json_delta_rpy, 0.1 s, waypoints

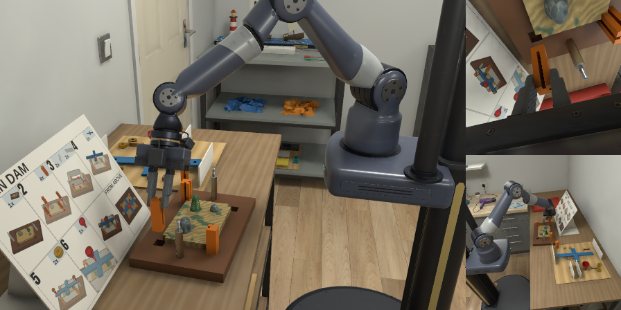R 516 423 968, 0 47 -88, -100 2 1, 21. Base. Camera 161 1254 1492, 20 -89 -42, -97 -22 1

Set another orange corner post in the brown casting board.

{"arm": {"position": {"x": 0.7, "y": -0.5, "z": -16.2}, "rotation": {"roll": 0.1, "pitch": -0.1, "yaw": -0.2}, "grip": 0.00}, "base": {"forward": -0.2, "left": 0.0, "turn_left": 0.0}}
